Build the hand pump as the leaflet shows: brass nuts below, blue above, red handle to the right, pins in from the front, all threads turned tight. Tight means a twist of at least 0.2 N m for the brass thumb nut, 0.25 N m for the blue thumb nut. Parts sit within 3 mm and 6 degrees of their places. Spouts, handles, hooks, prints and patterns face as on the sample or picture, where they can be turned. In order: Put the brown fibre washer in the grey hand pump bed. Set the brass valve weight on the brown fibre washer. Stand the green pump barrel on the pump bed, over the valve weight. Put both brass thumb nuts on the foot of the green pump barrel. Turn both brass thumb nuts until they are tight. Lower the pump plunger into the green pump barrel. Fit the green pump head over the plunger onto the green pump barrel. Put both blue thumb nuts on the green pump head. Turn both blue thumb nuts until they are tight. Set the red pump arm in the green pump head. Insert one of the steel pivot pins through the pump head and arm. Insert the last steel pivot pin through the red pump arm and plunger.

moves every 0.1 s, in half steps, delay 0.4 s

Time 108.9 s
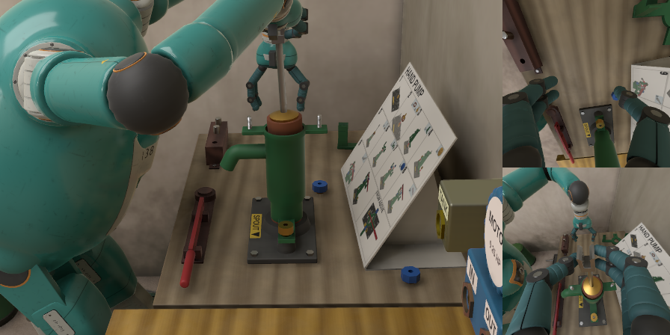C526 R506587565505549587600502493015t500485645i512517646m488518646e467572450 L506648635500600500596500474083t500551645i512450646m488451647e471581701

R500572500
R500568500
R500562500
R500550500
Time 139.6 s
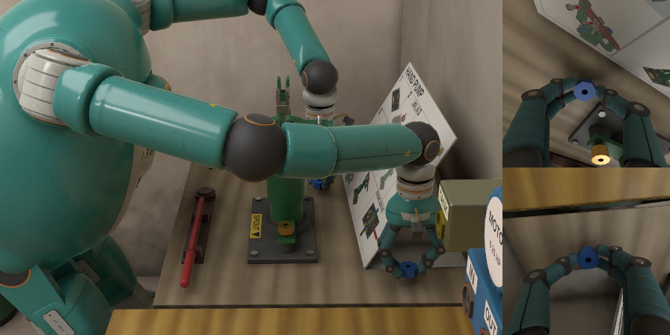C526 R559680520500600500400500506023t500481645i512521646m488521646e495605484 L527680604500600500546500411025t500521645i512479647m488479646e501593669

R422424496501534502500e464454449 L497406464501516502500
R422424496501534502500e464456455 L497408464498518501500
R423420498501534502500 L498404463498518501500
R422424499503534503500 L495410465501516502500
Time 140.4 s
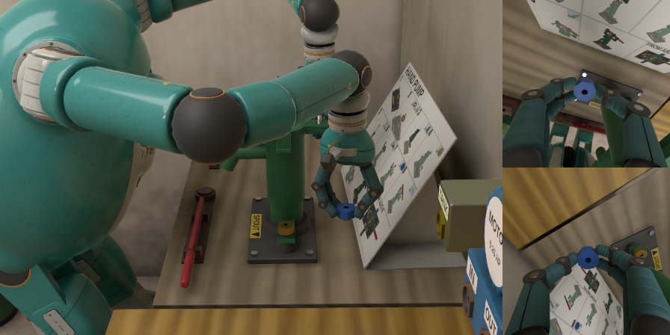C526 R530649518501600500413501549023t500481645i512521646m488521646e482586461 L526643591500600500525500403025t500521645i512479647m488479646e502574662

R425424499501534502500e460452479 L495430450500516500500
R426426501501534502500 L496448441500516500500
R436436516501534502500 L495470440500514500500e505484439
R449448536501534502500 L495484443500512500500e501486448
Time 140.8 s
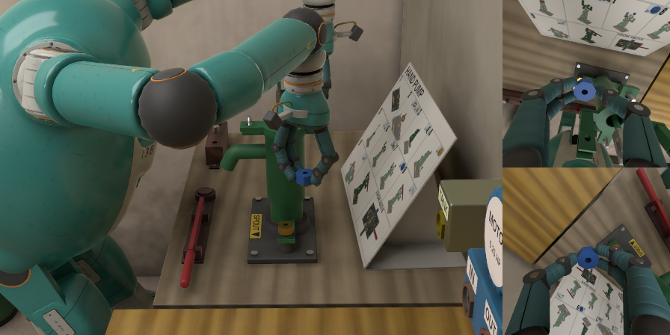C526 R513631518501600500428501569023t500481645i512521646m488521646e473577454 L525623583500600500512500401025t500521645i512479647m488479646e502565655

R466468563501534504500 L497496458500508500500
R481484585501534504500 L498500476500504500500
R491494600501534502500 L501502492
R496498606500534500500e569476586 L502500499
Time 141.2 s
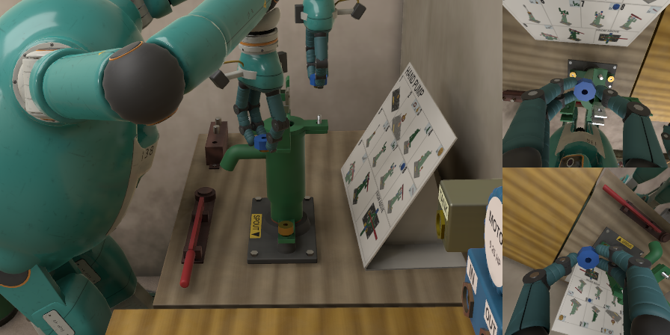C526 R497616518501600500448501586023t500481645i512521646m488521646e466568451 L524610571500600500500500400025t500521645i512479647m488479646e503560643

R495500609501534502500 L500500500
R496500606503532500500
R496500593502530499500
R496498578502526499500
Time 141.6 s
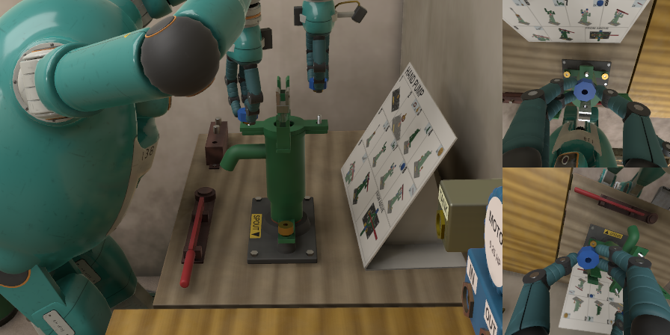C526 R492611535500600500471500596023t500481645i512521646m488521646e478564463 L523610564500600501496501400025t500521645i512479647m488479646e503559636

R497500554503516500500
R498500530501508502500
R500500513500504500500
R500500503
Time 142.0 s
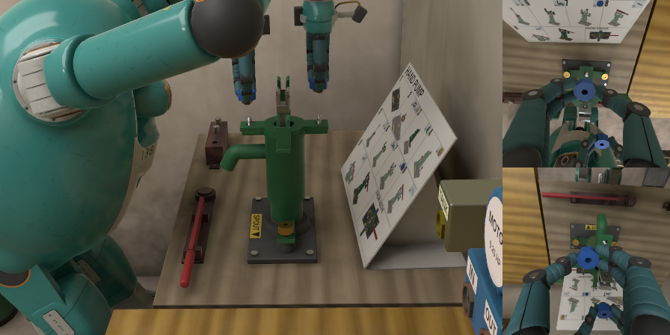C526 R491611558500600499495501600023t500481645i512521646m488521646e490559484 L523610564500600501496501400025t500521645i512479647m488479646e503559636

hold
hold
R502508499t500512496i500489496m500489496 L502508499t500491497i500508498m500507498
R503518497t500518493i500484494m500484494e501504494 L503518497t500486495i500512497m500510497
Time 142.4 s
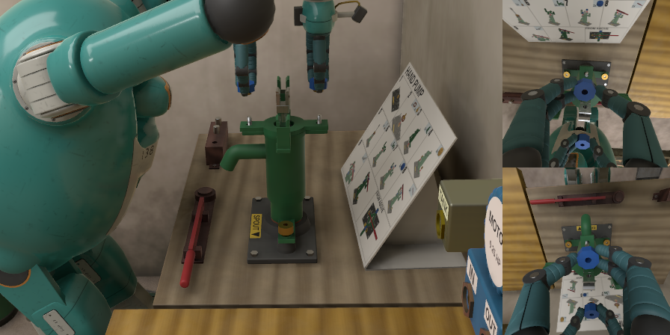C526 R491611566500600499504501600023t500481645i512521646m488521646e493558492 L523610564500600501496501400025t500521645i512479647m488479646e503559636

R505528496t500520492i500484494m500483494e502506493 L503530497i500512496m500511496
R505534496 L503536497t500485494i500512496
R503536497 L502536499
R502530499 L499532498499502498500t500485495i500512496
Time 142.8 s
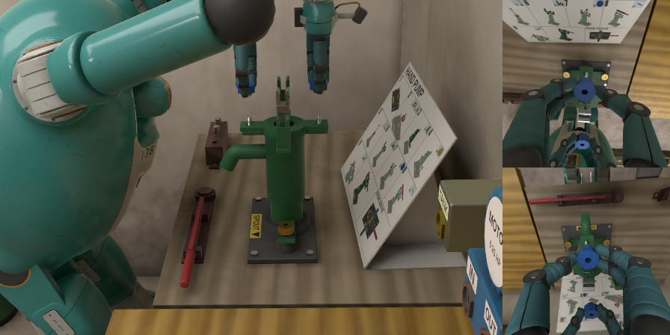C526 R491612566500600500504500600023t500481645i512521646m488521646e493558491 L523611564500600500496500400025t500521645i512479646m488479646e503560636

R500524500 L499526498
R498518501 L500518500500500500500
R500512500 L500512500
R500508500 L500508500
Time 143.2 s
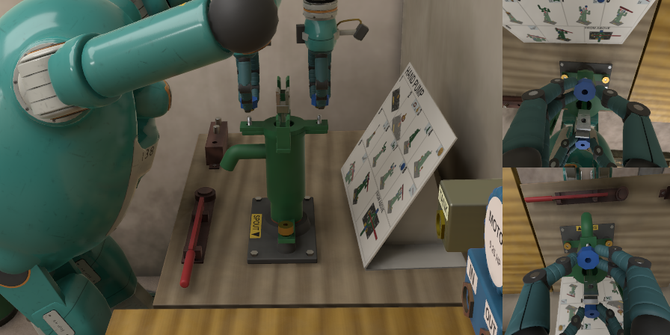C526 R492620565500600500504500600022t500481645i512520646m488521646e494561491 L524619564500600500496500400023t500520645i512479646m488480646e505563636

L500504500
hold
hold
R502508499 L500508500
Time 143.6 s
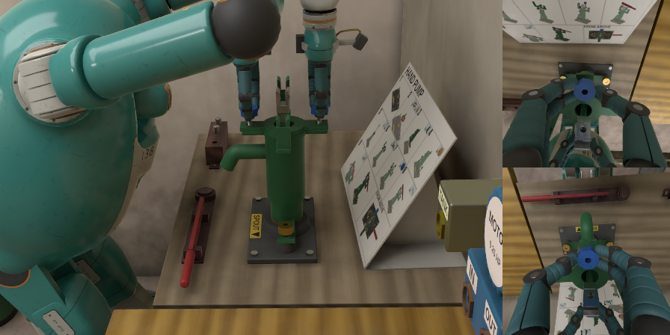C526 R492623565500600500504500600022t500481645i512520646m488521646e495563491 L524622564500600500496500400023t500520645i512479646m488480646e505566637

R502514499 L500514500
R500512500 L500512500
hold
hold
hold
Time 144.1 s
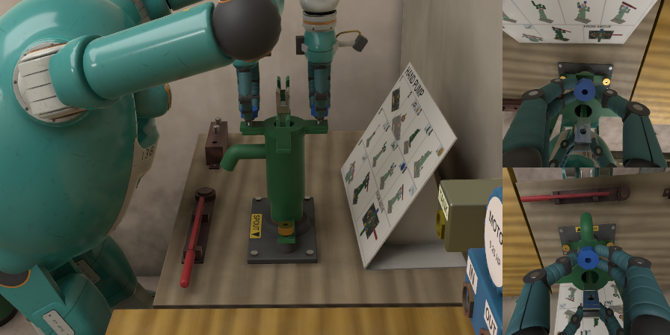C526 R492624565500600500504500600022t500481645i512520646m488521646e495564491 L524623564500600500496500400023t500520645i512479646m488480646e505566637

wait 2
L504500499
hold
Lt500485494i500513496m500512497
Lt500482493i500515495m500513496
Lt500480491i500516494m500515495
Rt500518493i500485495 Lt500481492
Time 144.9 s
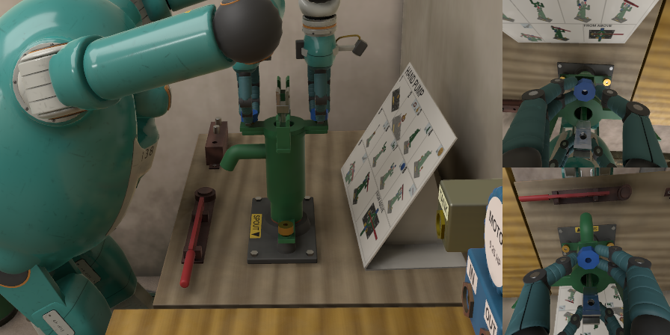C526 R491625565500600500504500600022t500481645i512520646m488521646e495565491 L524625564500600500496500400023t500520645i512480646m488480646e506567637

R500500500500502500500t500516494i500487496m500485495 L502500499500502500500t500483493i500515495m500513496
R501500502500510500500t500515495m500486496 L502500499500508500500t500484494i500513496m500512496
R501500502501542502500t500514495i500489497m500487496 L500500500500536500500t500485494m500511496
R500500500501576502500t500513495m500488496 L500500500500564500500t500486495i500512497m500511497
R500500500500592500500i500490497m500489496e493478501 L500500500500576500500t500487495i500512496m500510497
R500502500500588500500t500510497i500492498m500491498 L500500500500578500500
R500502500500552500500t500503499i500497499m500497499 L501500502500578500500
R502504499t500499500i500501500m500501500 L503500500501572502500t500490497i500508498m500507498e500504503
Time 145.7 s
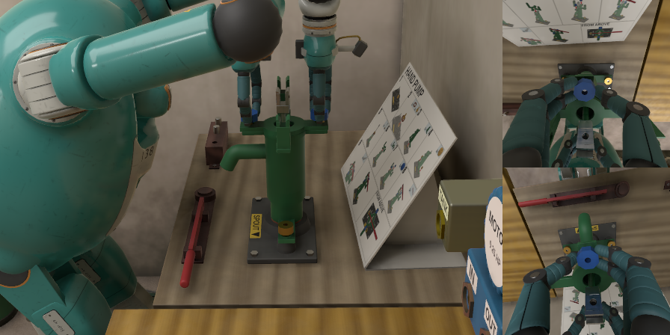C526 R491625566500600500518500598023t500481645i512520646m488521646e495564491 L523625564500600500484500401023t500520645i512479646m488480646e506567637

R502504499500496500500t500498500i500502500m500502500 L503504500501542502500t500496499i500503499m500502499
R502504499500484500500t500497500i500503500m500503500 L503506500500512500500t500501500i500499500m500499500
R502504499500450500500t500496500i500504500m500504500 L502506499500496500500t500502500i500497500m500497500
R503502500500414500500 L502506499500484500500t500503500i500496500m500496500
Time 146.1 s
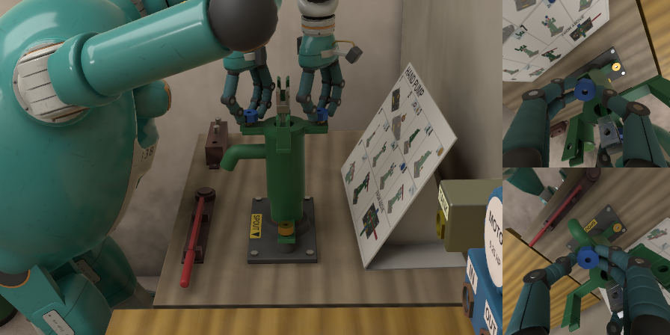C526 R491625566500600500568500573023t500480646i512521646m488521646e494561491 L523625564500600500432500426024t500520645i512480646m488480646e506570637

R503502500500398500500i500502500m500504500e506518498 L502504499500450500500t500503500i500495500m500495500
R502500499499396498500t500497500m500501500 L503502500500414500500t500503500i500497500
R500498500499394498500t500498500 L502500499499398498500m500499500
R501500502500394500500t500505500i500497501m500496501 L500500500499394498500t500502500
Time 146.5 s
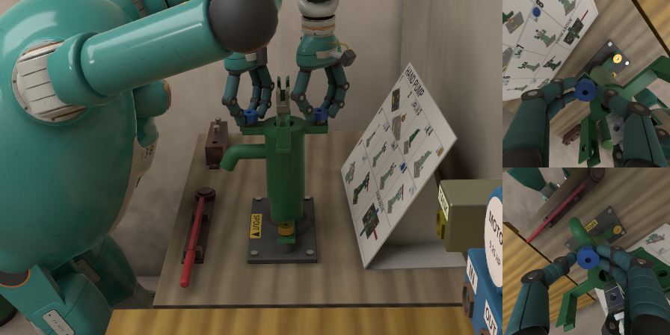C526 R491626566500600500555500583029t500477646i512524646m488524646e494562491 L523625564500600500420500439027t500522646i512478646m488479646e506570637

R503500500500394500500t500505500i500496501m500490501e506518501 L500500500500394500500m500500501e494482499
R501500502499402498500t500505500i500496500m500495500 L502498499500394500500t500495500i500504500m500503501
R500500500499444498500t500501500i500494500m500494500 L502498499499394498500i500505500m500504501
R500500500500494500500t500503499i500498499m500498499 L501500502499404498500m500505500
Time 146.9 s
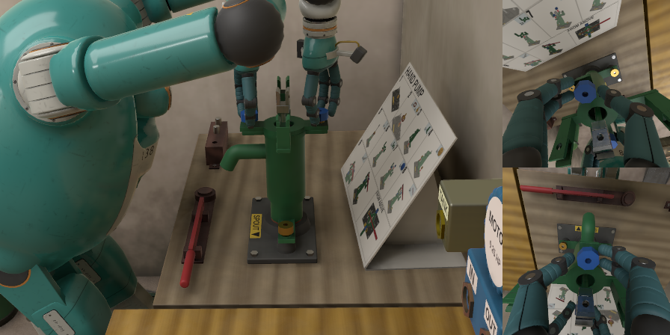C526 R492626566500600500480500598035t500474646i512525646m488527646e496566491 L524626564500600500463500407034t500526646i512474646m488475646e506569637

R499500498500546500500t500507497i500495498m500495498 L500500500500444500500t500495500i500505500m500501499
R499500498500586500500t500511496i500493497m500492497 L499500498500492500500t500498499i500501500m500503499
R497500500501602502500t500510497e493478498 L499500498500546500500t500494498i500504499m500506498
R497498500501606502500 L499500498500586500500t500490496i500508497m500511497
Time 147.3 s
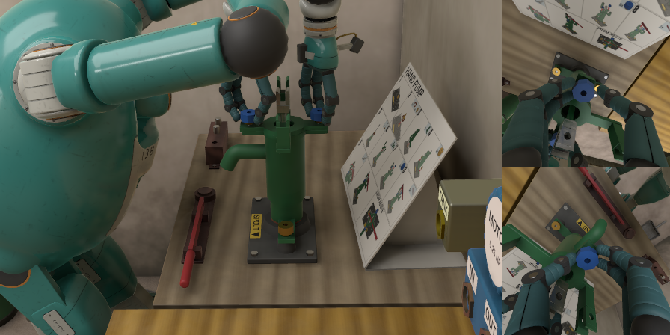C526 R492626566500600500425500567026t500478646i512522647m488521647e497570491 L524626564500600500541500409030t500523646i512477646m488475647e505565637

R497498500501608502500 L499500498501604502500
R497498500500606500500e493476501 L497500500501606502500t500492497i500507498m500509498
R497498500500606500500 L497500500500606500500e503510503
R498498501501600502500t500506498i500495499m500494499 L498500501500606500500
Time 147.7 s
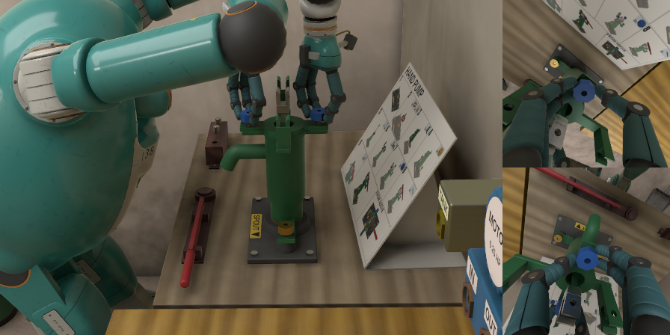C526 R492626566500600500469500595024t500479645i512521646m488520646e496567491 L524626564500600500550500413026t500520645i512479647m488477647e505565637

R500498500501560502500t500502500i500498500m500498500 L500500500501606502500
Rt500499500i500501500m500501500 L500500500501600502500t500493498i500504499m500506498
R500500500500498500500t500498500i500502500m500502500 L501500502500560500500t500498500i500501500m500502500
R500500500500484500500t500496499i500503499m500503499 L501500502t500501500i500499500m500499500
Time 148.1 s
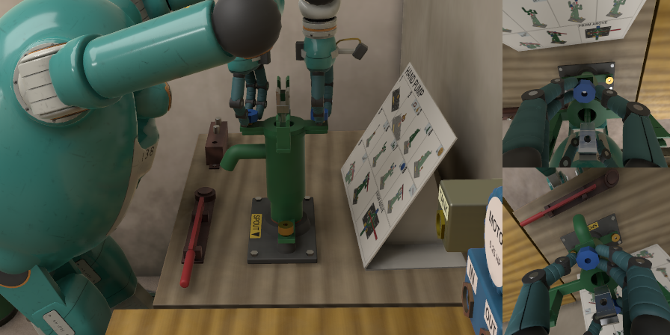C526 R491626566500600500547500588024t500480645i512521646m488520647e494562491 L524626564500600500474500403024t500520645i512480646m488478647e506568637

R500500500499450498500t500496500i500503500m500503500 L501500502500498500500t500502500i500497500m500497500
R502500499499414498500t500497500m500503500 L501500502500484500500t500503500i500496500m500496500
R502500499500398500500i500501500m500502500e506520498 L500500500500450500500t500503500i500496500m500496500
R500500500500396500500t500499500 L502500499500414500500m500498500
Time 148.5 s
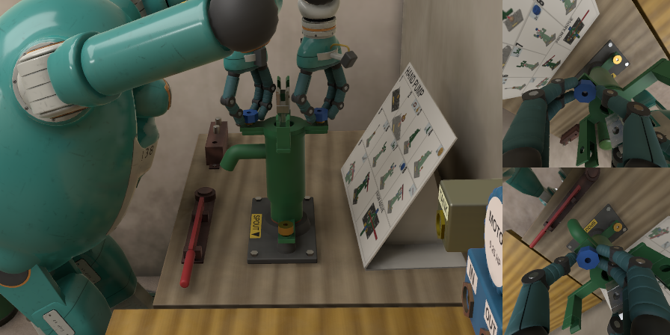C526 R491626566500600500568500573027t500478646i512523647m488522647e494561491 L523626564500600500420500440025t500521645i512480646m488478647e507571637

R500500500500396500500t500499500 L502500499499398498500e496482498
R503500500499394498500t500504500i500496500m500495500 L502500499499396498500t500502500i500499500
R503500500499394498500e506518501 L500500500500396500500i500499500
R501500502500402500500t500505500i500496500m500495500 L500500500500394500500t500495500i500503501m500505500
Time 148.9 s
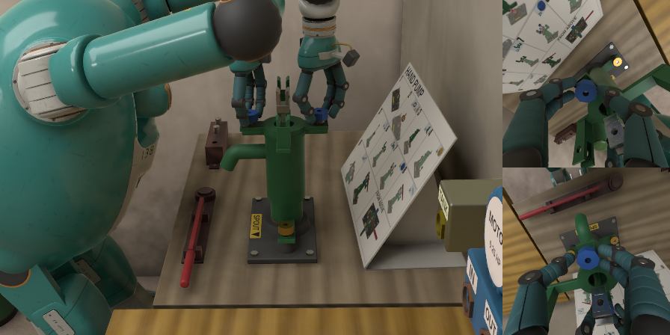C526 R491626566500600500519500598033t500475645i512526647m488525647e495564491 L523626564500600500432500427032t500524646i512477646m488475647e506570637

R500502500500444500500t500505500i500496500m500495500 L502500499499394498500i500504501m500506500
R500502500500492500500t500499500i500496500m500500499 L500500500499402498500i500505500
R500500500500546500500t500501500i500501500m500499500 L500500500500444500500t500496500i500506500m500501500
R499500498500586500500t500506498i500497499m500495498e494480499 L499500498500492500500t500497499i500503499m500504499
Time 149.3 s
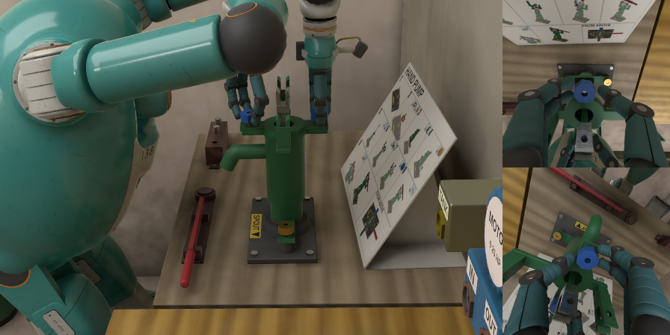C526 R492626566500600500444500583029t500477645i512523646m488522647e497569491 L524626564500600500502500400035t500526646i512475646m488474647e506567637

R499500498500604500500t500511496i500495498m500491497 L500500497500546500500t500492497i500505498m500508497
R498500501501606502500 L499500498500588500500t500488495i500509496m500512496e503508500
R498500501501606502500t500509497i500494498m500491498e492474499 L499500498501604502500t500490496i500508497m500510497
R500500500500608500500i500495499m500492498 L499498498501606502500t500492497i500506498m500508498
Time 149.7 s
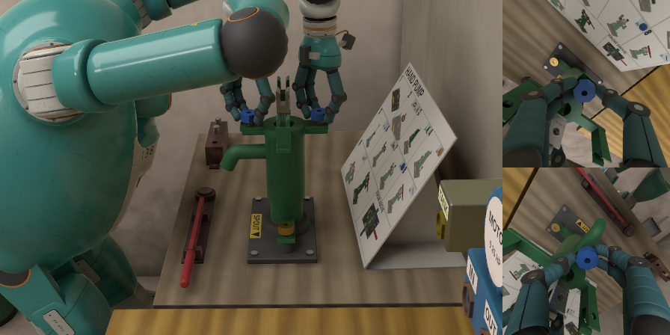C526 R492626566500600500436500577027t500477646i512521647m488521647e497570491 L524626564500600500562500422026t500521646i512479647m488476647e505565637

R498500501500608500500 L498498501500606500500t500493498
R498500501501598502500t500510497 L498500501500606500500
R500500500501562502500t500509498 L498500501501606502500
R500500500500522500500 L501500502501600502500
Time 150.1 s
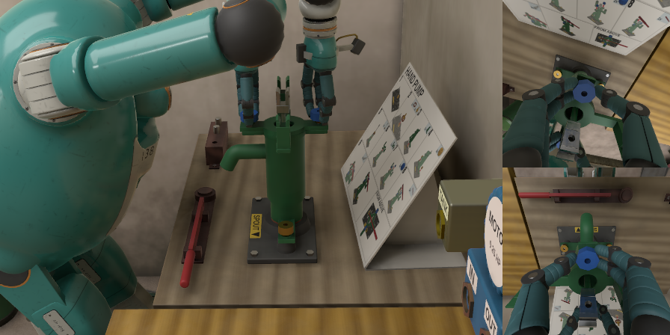C526 R491626566500600500509500600024t500479645i512520646m488521646e495565491 L524626564500600500514500401024t500519645i512480646m488478647e505566637

L501498502500562500500
L501500502500522500500t500491497
Lt500490496i500506498m500508497
Lt500488495i500507498m500509497
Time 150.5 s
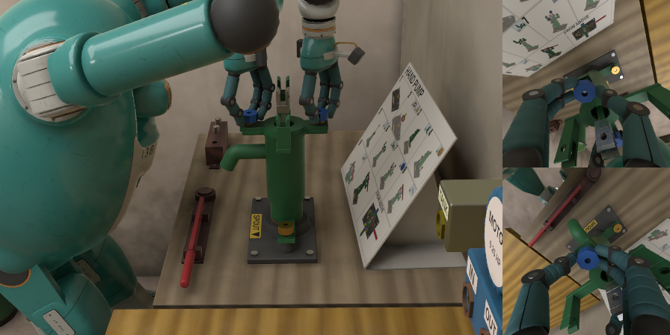C526 R491626566500600500568500573024t500479645i512520646m488521647e494561491 L523626564500600500438500421024t500520645i512480646m488478647e506570637

Rt500506498i500496499m500494499 Lt500491497i500506499m500507498
R502500499t500502499i500499499m500498499 L501498502500496500500t500497499i500502499m500502499
R502500499500496500500t500499500i500501500m500501500 Lt500501500i500499500m500499500
R502500499500494500500t500498500i500502500m500502500 L501500502500494500500t500502500i500497500m500498500
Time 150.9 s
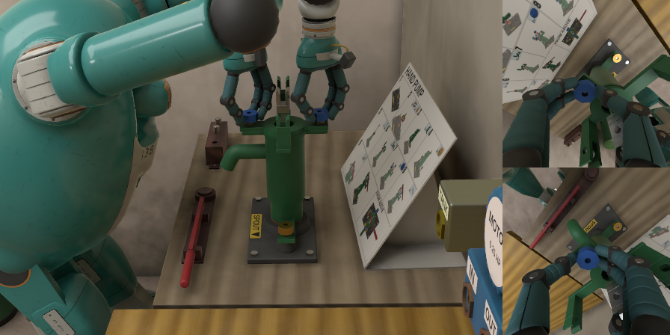C526 R491626566500600500569500572024t500479646i512520646m488521647e494561491 L523626564500600500419500442024t500520645i512481646m488478647e507571637

R500500500500486500500t500497500i500503500m500503500 L501500502500484500500t500503500i500496500m500496500
R502500499500450500500t500496500i500504500m500504500e502506499 L502500499500450500500t500504500i500495500m500495500
R502500499499414498500 L502500499500414500500m500497500
R502500499499398498500 L500500500500398500500t500503500m500499500e496480498
R500500500500396500500t500499500e506518501 L500500500500396497500
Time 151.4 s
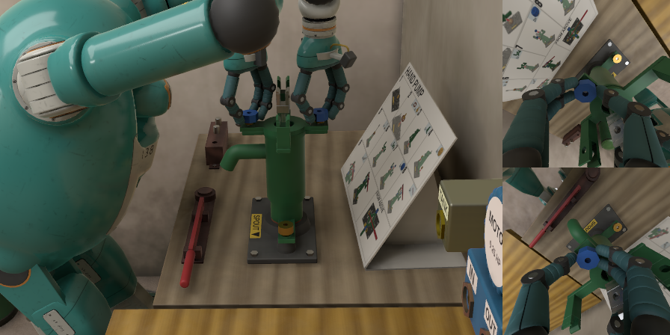C526 R491626566500600500568500574027t500477646i512522646m488522647e494561491 L523626564500600500420500439027t500522645i512480646m488477647e507571637

R501500502500396500500 L502500499500396497500i500499500
R501498502499394498500t500505500i500496500m500495500 L502498499499394498500t500495500i500504500m500505500
R500502500499394498500i500495500 L500502500498394501500
R501500502500402500500t500506500m500494500e504516499 L501500502500402500500t500495500m500505500
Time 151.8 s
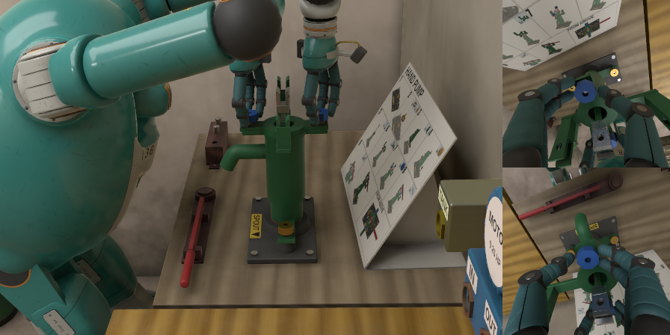C526 R492626566500600500519500598035t500474646i512525646m488526647e495564491 L524626564500600500464500407035t500526646i512475646m488473647e506569637

R500500500500444500500t500505500i500495500m500494500 L502498499500444500500t500495500i500504500m500505500
R500500500500492500500t500501500i500495500m500499500 L499498498500494500500t500496500i500504500m500501500
R500500500500546500500t500506498i500497499m500496498 L499500498500546500500t500498499i500501500m500504499
R500500500500586500500t500511496i500495498m500492497 L499502498500586500500t500494497i500504498m500507497
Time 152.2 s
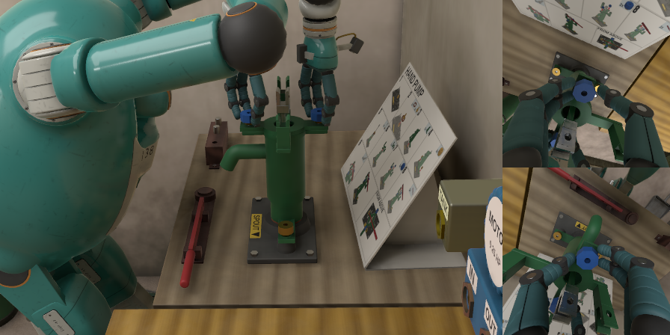C526 R492626566500600500444500583029t500477646i512523646m488523647e497569491 L524626564500600500541500409030t500524646i512477646m488476647e505565637

R500500500500604500500t500514494i500493497m500489496 L499502498501604502500t500490495i500508497m500510496
R500500500501606502500e493478498 L497500500501606502500t500490496m500509497
R500500500501606502500t500513495i500492497m500488496 L497500500500606500500t500489497m500509498
R500498500500608500500 L498498501500606500500t500490497
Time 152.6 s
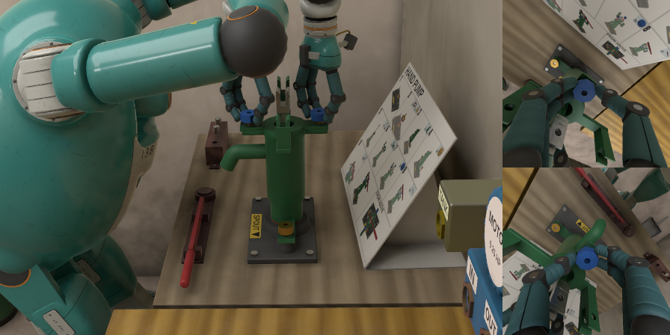C526 R492626566500600500436500577025t500478646i512519647m488522647e497569491 L524626564500600500550500413026t500521646i512479647m488477647e505565637

R500498500500608500500e490472500 L500498503501606502500e501506502
R500498500500598500500t500510497i500494498m500491497 L500500503501600502500t500492497i500506499m500507498
R500498500500560500500t500503499i500498499m500497499 L501500502500560500500t500497499i500502499m500502499
Rt500499500i500501500m500501500 Lt500501500i500499500m500499500
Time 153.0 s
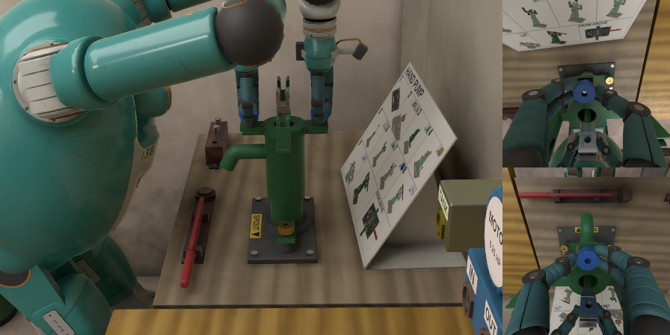C526 R491626566500600500509500600023t500480645i512519646m488521647e495565491 L524626564500600500474500403024t500520645i512480646m488478646e506569637

R502498499500498500500t500498500i500502500m500502500 L501500502500498500500t500502500i500497500m500497500
R502500499500484500500t500497500i500503500m500503500 L501500502500484500500t500502500i500496500m500496500
R502500499500450500500t500497500i500504500m500503500 L501500502500450500500t500502500i500496500m500496500
R502500499500414500500t500497500 L502500499500414500500t500502500m500498500
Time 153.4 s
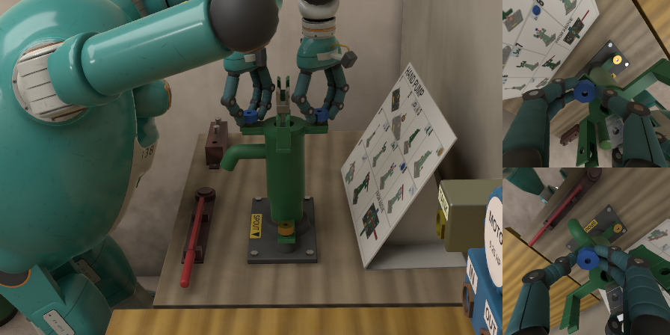C526 R491626566500600500568500573024t500480645i512520646m488522647e494561492 L523626564500600500420500440024t500521645i512481646m488478647e506571637

R502500499500398500500i500502500e505516496 L502500499500398500500
R502500499499396498500t500498500i500501500 L502500499500396500500
R500500500499394498500i500501500 L500500500499396498500t500501500i500499500
R501502502500394500500t500504500i500497500m500495500 L500500500499394498500t500496500i500503501m500505500e494480502
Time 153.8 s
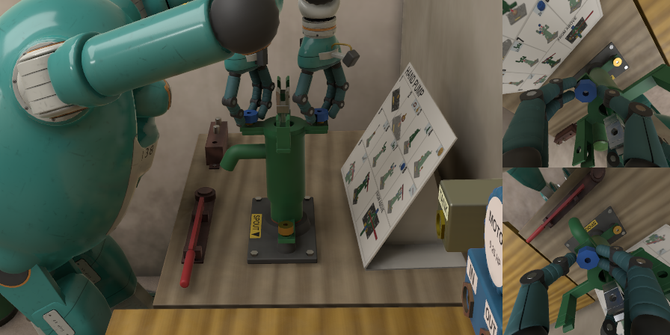C526 R491626566500600500555500584030t500476645i512523646m488524647e494562491 L523626564500600500432500427031t500524645i512477646m488475647e506570637

R501500502500396500500t500505500i500496500 L502498499500394500500t500495500m500506500
R500500500499404498500m500495500 L502498499500402500500i500504500
R500500500499442498500t500505500i500496500m500494500 L500500500500444500500t500496500i500505500m500501500
R500500500500492500500t500499500i500496501m500499500 L500500500500494500500t500497499i500503499m500504499
